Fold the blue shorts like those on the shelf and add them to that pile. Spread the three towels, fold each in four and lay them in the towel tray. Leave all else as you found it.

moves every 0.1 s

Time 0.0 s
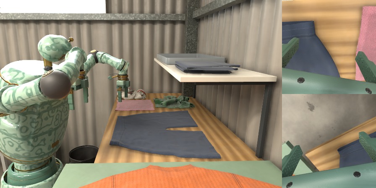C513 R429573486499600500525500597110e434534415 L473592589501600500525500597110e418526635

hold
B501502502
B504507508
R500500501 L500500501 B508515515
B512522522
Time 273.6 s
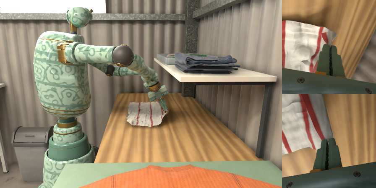C513 R535595545543590499590457499002e481516486 L535598655555583500583445499002e437556682

R477487502500501506500 L480488500500502510500
R476490501501501507500 L479490501500501511500
R474493501501502509500 L477493501500501511500
R473494502500502510500 L476494501501502511500
R474494502500501510500 L476494501501502512500
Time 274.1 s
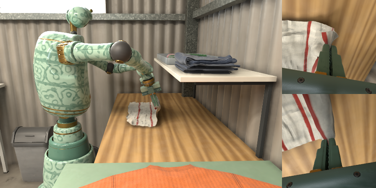C513 R523590545531595499595469497002e479511483 L524594655540591499591460497002e436552686

R474497501501501510500 L476497501500502512500
R473501501501502510500 L476499501500502512500
R473502502500502510500 L477500501501501512500
R474503502501501510500 L477501502501501511500
R475506502501501510500 L478503501501502510500
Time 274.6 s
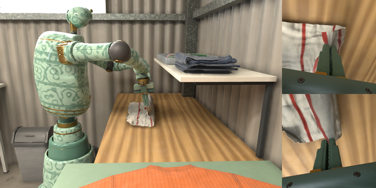C513 R507591546511599500599489494002e478511481 L510594656518598499598482494002e436549689

R476509501501502510500 L479505501501502510500
R477510501501502509500 L480507501501501510500
R478511501501501509500 L480508501500501510500
R481513501500501508500 L482509501500501508500
R484515501500501505500 L485511501501501507500
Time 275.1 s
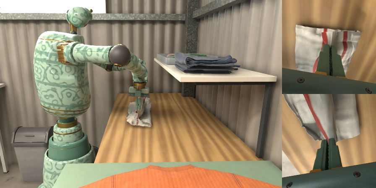C513 R496597546495600500599505491002e478515481 L500598657502600500600498491002e435548691

R484516501501501505500 L487512500501501507500
R485517500501501505500 L488512500501501506500
R489518500500500503500 L490514500500500504500
R493519500500500502500 L493515501500500503500
R495520500500500502500 L495515501500500503500
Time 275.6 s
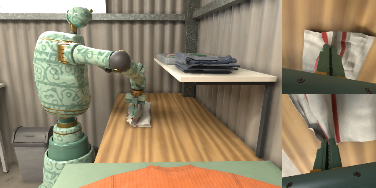C513 R490608546488599501599512490002e478522482 L495606657493600500599507490002e434550690

R494519500500500502500 L496515500
R489513500 L496510500500501501500
R486506501e499501499 L497504500501501501500
R484503500 L497502500501500501500
R485502500501500500500 L497502500500500501500
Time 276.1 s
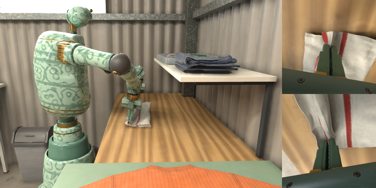C513 R483613547487599501599514490002e478525482 L493610657490600501599510490002e434552689

R490501500 L498502500
hold
hold
R500500500 L500499500
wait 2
R499501500500500507500 L498503500501500507500
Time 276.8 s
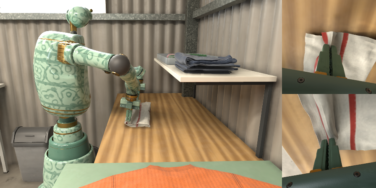C513 R482613547486599502599514490002e478525482 L493611657490599501599510489002e433552689

R499502499501500514500 L497506500502500514500
R499503499502500516500 L498507500502500516500
R499504500502500515500 L499507500502500515500
R500505500501500512500 L501509500501500511500
R502507500501500506500 L504511500501500507500
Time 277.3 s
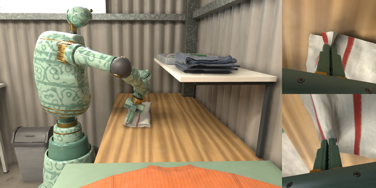C513 R481615547463593504592537491002e479529485 L492614657466594503593534490002e444551678

R504507499499500496500 L505510500500500498500
R504505499498500486500 L505508500499500489500
R502503500498500482500 L503506501498500484500
R501502501498500482500 L502504500498500483500
R501503501498500482500 L501505500498500482500
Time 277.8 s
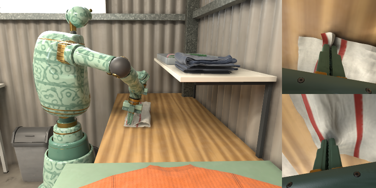C513 R483618546482598501598518490002e478528484 L494618657481598502598519490002e438554683

R500502501498500483509 L500504500497500482512
R497500501499500490500 L497503500498500489500
R496500501500500497515 L494503500499500496514
R496500500 L494500500
R495500500500500500508 L493499500499500500510
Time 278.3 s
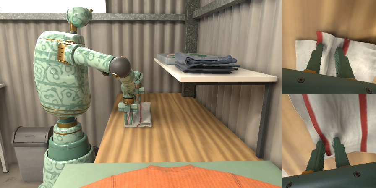C513 R482619547498600500599502490019e478528483 L493620657499600500599502489024e429556689

R494500500 L493500501
R495500501500500500508 L494500501500500500510
R495499501 L494499501
R495499500500500500508 L494500501500500500510
R495500500 L494500501
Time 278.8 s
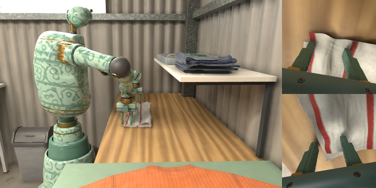C513 R479619547498600500599502490043e478528483 L490620658499600500599501489054e426556691

R495500500500500500507 L494500500500500500508
R495500501 L494500500
R496500501 L495500500
hold
R499499500
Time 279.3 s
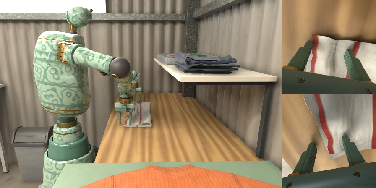C513 R477619547498600500599502490050e478529483 L487620658499600500599501489062e425556693

hold
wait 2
R500489500 L499489500
R500479499 L499480501500501500497
R499480497500499500500e500485495 L501481501500508499500
R499485494500498499500 L504488501500515499500
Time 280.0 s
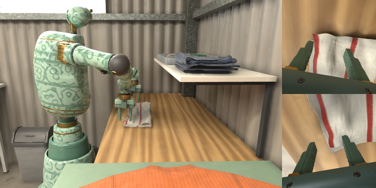C513 R477612547499600500600501491050e478524481 L488614658500600500599500484059e425554695

R500487493500497499500 L505492502500518498500
R500488492500497500500 L504492502499519497500
R500488492500497500500 L504491502499519497500
R500487493500497500500 L504491502500518498496
R500487493500497499500 L504491501500518498500
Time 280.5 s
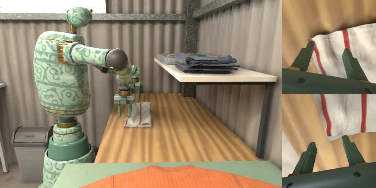C513 R477606543499600501600501496050e475519476 L490610659503600499589497454055e425552696

R500488492499498499500 L504492501499519497500
R500487491499497499500 L504495502500518497500
R500487490500497500500 L504498502501517497497
R500487490500497499500 L504500501501517497500e497505498
R500487490500497499500 L504500501500517497500
